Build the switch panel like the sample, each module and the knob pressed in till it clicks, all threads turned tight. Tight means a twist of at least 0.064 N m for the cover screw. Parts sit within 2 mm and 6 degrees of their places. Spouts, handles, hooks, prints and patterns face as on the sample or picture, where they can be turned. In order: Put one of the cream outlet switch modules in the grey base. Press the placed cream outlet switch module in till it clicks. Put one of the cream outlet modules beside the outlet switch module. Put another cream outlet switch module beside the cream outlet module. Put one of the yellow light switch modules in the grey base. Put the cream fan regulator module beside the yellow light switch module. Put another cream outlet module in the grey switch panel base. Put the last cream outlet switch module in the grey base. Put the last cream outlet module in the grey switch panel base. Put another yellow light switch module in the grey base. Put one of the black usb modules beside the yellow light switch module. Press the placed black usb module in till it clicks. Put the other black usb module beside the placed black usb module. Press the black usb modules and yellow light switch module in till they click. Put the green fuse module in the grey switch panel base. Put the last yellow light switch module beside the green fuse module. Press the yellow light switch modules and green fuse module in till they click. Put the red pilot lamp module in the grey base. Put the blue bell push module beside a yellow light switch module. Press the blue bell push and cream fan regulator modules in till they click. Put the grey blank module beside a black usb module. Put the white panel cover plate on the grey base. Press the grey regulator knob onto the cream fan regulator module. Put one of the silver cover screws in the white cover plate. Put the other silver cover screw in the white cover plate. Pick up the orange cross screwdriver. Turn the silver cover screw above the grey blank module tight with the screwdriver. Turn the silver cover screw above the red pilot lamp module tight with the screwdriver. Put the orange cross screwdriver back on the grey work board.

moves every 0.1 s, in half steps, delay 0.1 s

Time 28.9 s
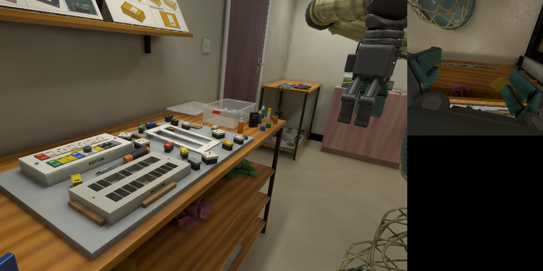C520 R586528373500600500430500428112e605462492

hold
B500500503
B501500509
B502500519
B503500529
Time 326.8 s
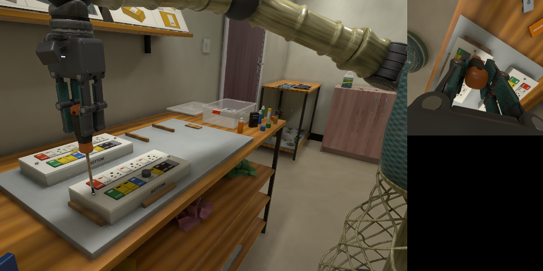C520 R447531357500600500409500542029e525462448

R501508498500604500500
R501508498500604500500e511474487
R501508498500604500500e511474485
R501508498500604500500
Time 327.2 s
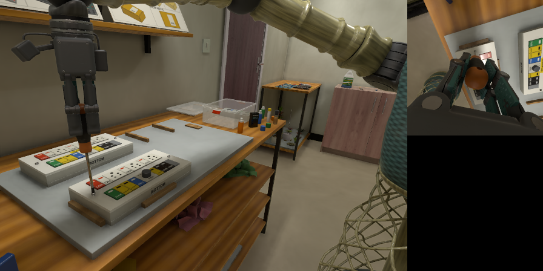C520 R446532357500600500466500594029e526457446

R501508498500602500500
R501508498500598500500e504490495
R503506499499596502500e503488497
R501506498500598500500
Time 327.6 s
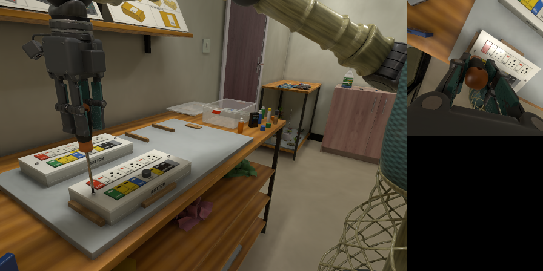C520 R447532357500600501540499592029e528453443

R501506498498604499500
R501506498500608500500
R501506498499608502500
R501504498500600500500
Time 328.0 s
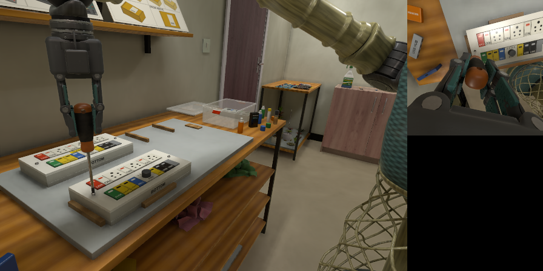C520 R447532357500600500593500538029e530449440

R501504498500588500500
R501504498500558500500
hold
R500504500498504499500
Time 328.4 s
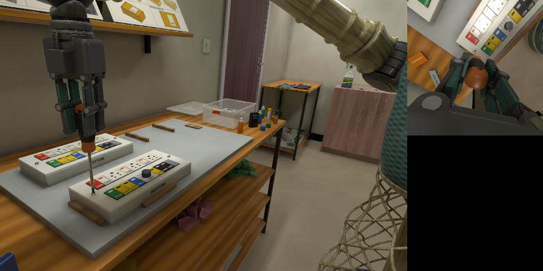C520 R447532357500600501597500477029e532445436

hold
hold
R501498498
R501490498
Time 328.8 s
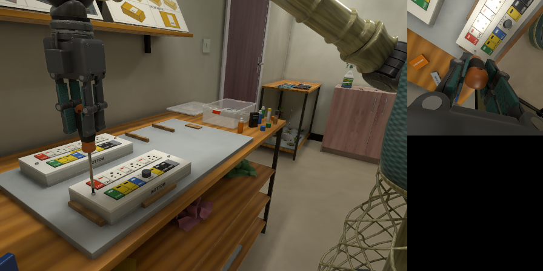C520 R447532357500600500597500475029e532444436

R501488498498484499500
R500492500498458499500
R499500502500432500500
R500500500500410500500
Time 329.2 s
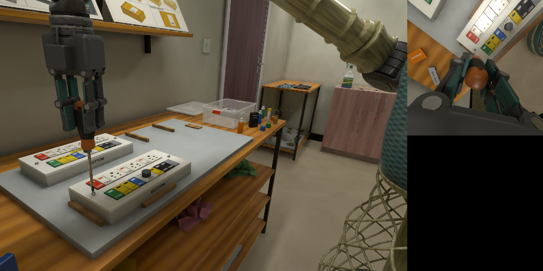C520 R447530357500600500599500490029e532445437

R502498501500400500500
R502498501500396500500
R502500501500394500500
R500502500498396499500
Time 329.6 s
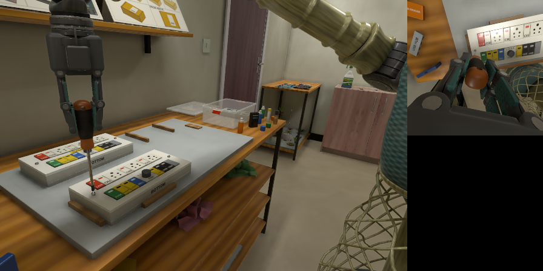C520 R447530357500600500581500559029e529450442

R500502500498398499500e491520514
R500498500500396500500
R503498499500396500500
R503500499500396500500
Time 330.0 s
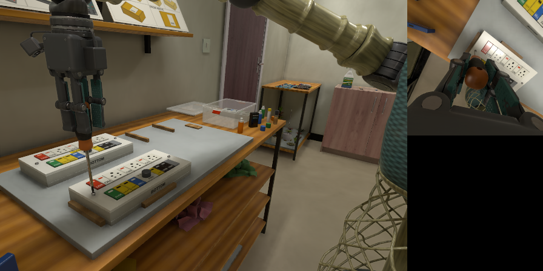C520 R447530357500600500515500599029e527455445

R499500502500396500500
R500500500500396500500
R503500499500396500500
R501498498500396500500
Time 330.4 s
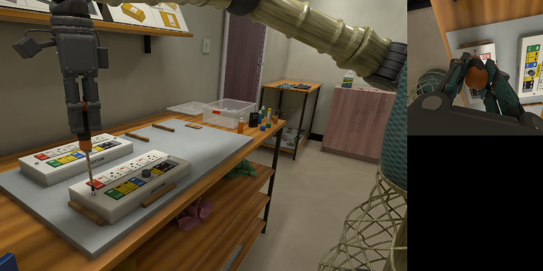C520 R447530357500600500440500580029e525460448

R500500500501396498500
R502502501501396498500
R500500500498396499500
R502498501498394499500
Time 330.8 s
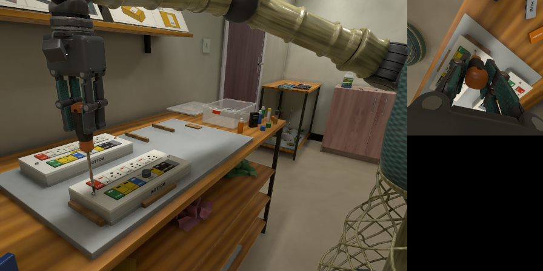C520 R447531357500600500401500513029e524464450

R502500501500396500500
R501500498500396500500
R501500498500396500500
R502500501500396500500
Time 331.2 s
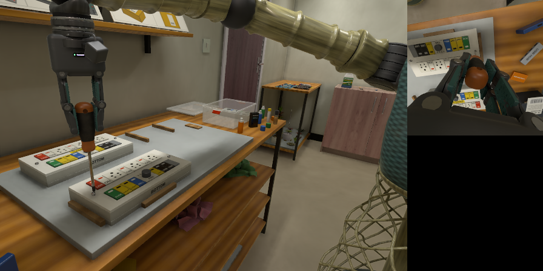C520 R447530357500600500421500438029e523468451

R502498501500408500500
R500498500500430500500
R501498498500458500500
R500500500500482500500
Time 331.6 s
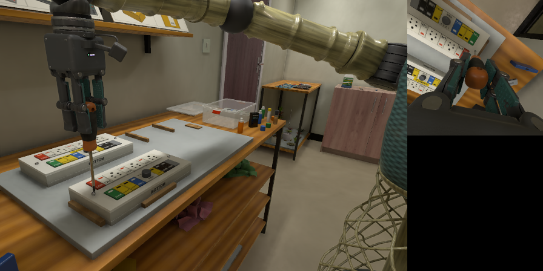C520 R447530357500600500480500402029e522471452

hold
hold
R501506498
R501514498500504500500
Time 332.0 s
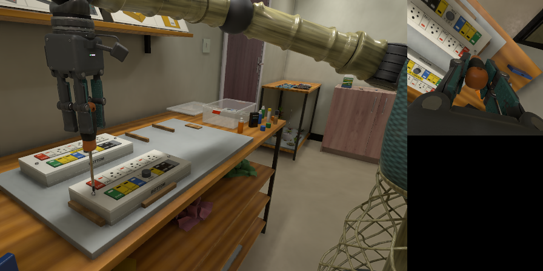C520 R447530358500600500485500401029e522471452

R501510498500524500500
R500506500501550498500
R500506500501576498500
R502506501500596500500
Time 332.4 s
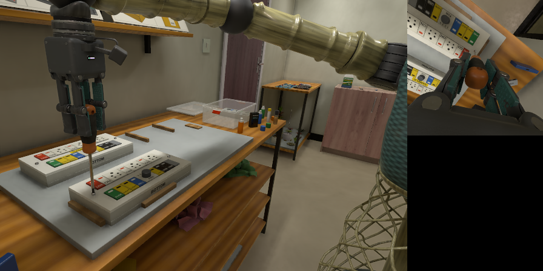C520 R447532357500600500466499406029e522471452

R503506499502604501500
R501506498501606498500
R500506500501606498500
R500506500501606498500
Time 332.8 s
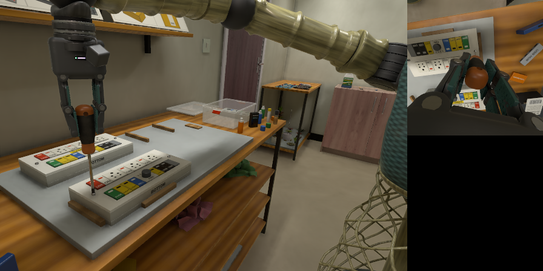C520 R447532357499600500411499454029e523468451

R500506500500606500500
R501506498501606498500
R501506498503606499500
R503506499502606501500e507474486
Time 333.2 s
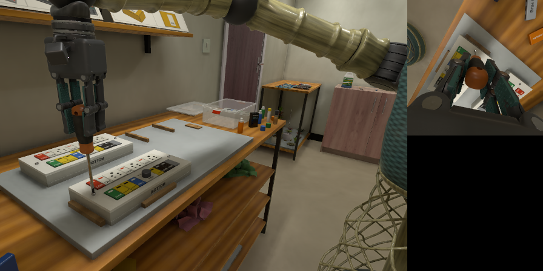C520 R447532358500600499405500531029e524465450

R503506499500606500500
R500506500500604500500
R501504498501606498500
R501504498501606498500
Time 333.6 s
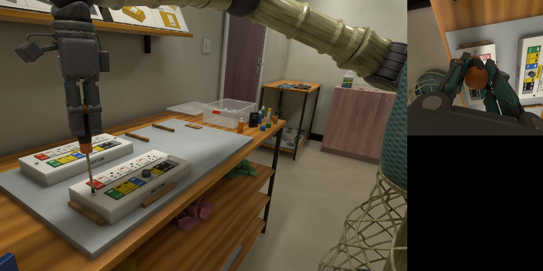C520 R447532358499600500456500590029e525459448

R501504498500606500500
R501504498500606500500
R501504498500606500500
R501504498500606500500
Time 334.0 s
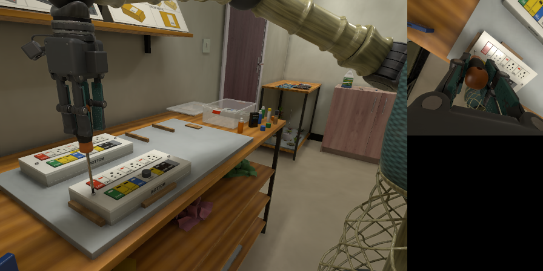C520 R447532358500600500533500594029e527455445

R501504498500606500500
R501504498500606500500e513472475
R501504498500606500500
R501504496500602500500
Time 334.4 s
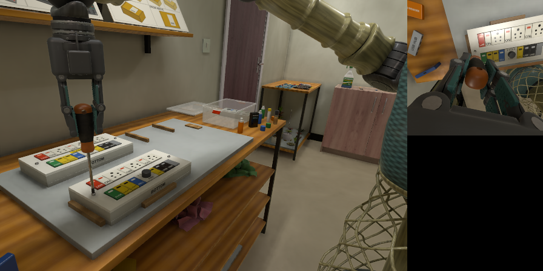C520 R447532358500600500591500542029e530449441

R501504496500584500500
R501504498500564500500
R501504498500536500500
hold
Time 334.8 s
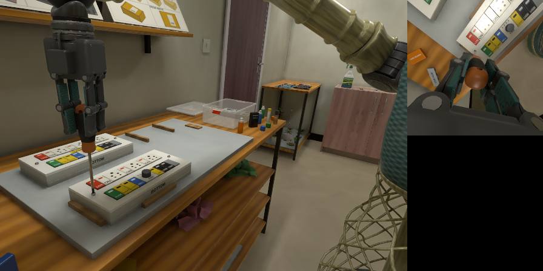C520 R447532357500600500598500480029e532445437

hold
R500496500
R500490500498496499500
R501488498498476499500
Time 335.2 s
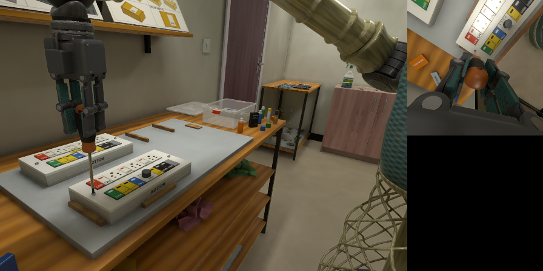C520 R447532357500600500597500475029e532444437

R500494500500452500500
R500500500500424500500
R500500500500404500500
R502500501500398500500
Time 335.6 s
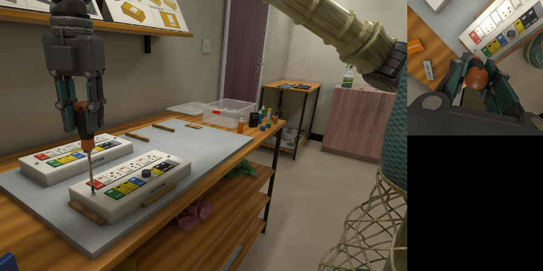C520 R447531357500600500599500510029e531447439

R502500501500396500500
R501500498500396500500
R501500498500396500500
R502500501500396500500
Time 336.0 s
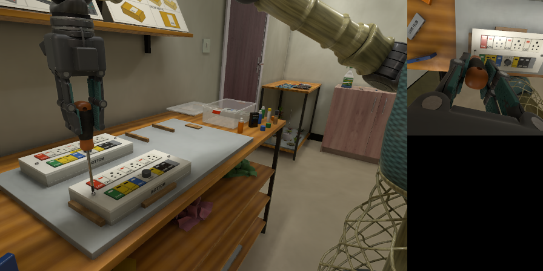C520 R447531357500600500563500578029e528452443

R500498500498396499500
R500500500499396497500
R500500500501396498500
R503500499500396500500
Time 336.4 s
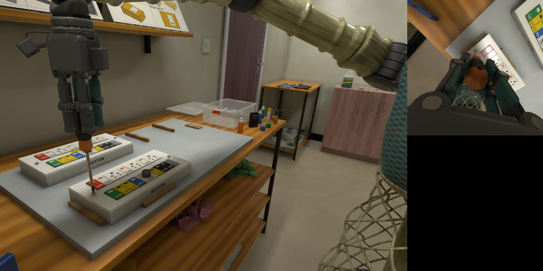C520 R447531357500600500489500599029e526458447

R503498499500396500500
R500498500500396500500
R500500500500396500500
R502502501498396499500
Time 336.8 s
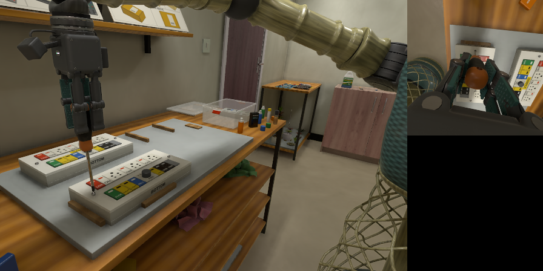C520 R447530357500600500422500562029e525462449

R502498501498396499500
R501500498500396500500
R501500498500396500500
R501500498500394500500
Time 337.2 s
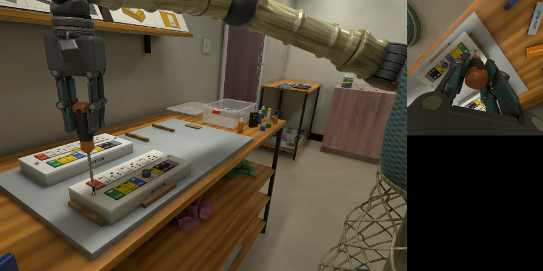C520 R447531357500600500401500488029e523467451

R502498501500394500500
R501500503500396500500
R500498500500400500500
R500500500500416500500
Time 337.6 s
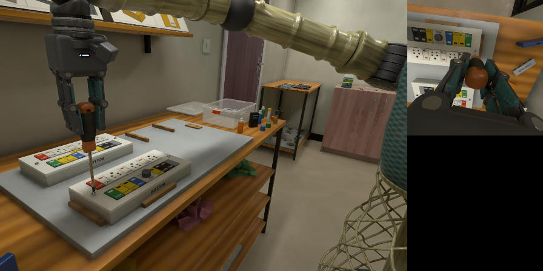C520 R447531358500600500440500420029e522470452

R501500498500436500500
R503508499500466500500
R503514499500492500500
R500510500500522500500
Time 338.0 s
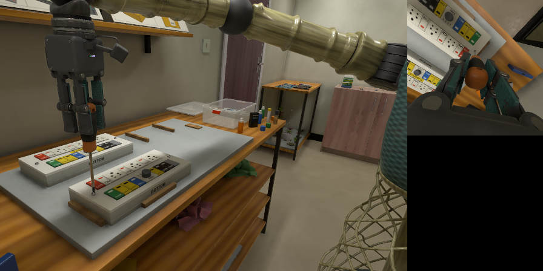C520 R447531357500600500484500401029e522472453

R500506500501550498500
R501506498503578499500
R501506498503596499500
R500506500500604500500
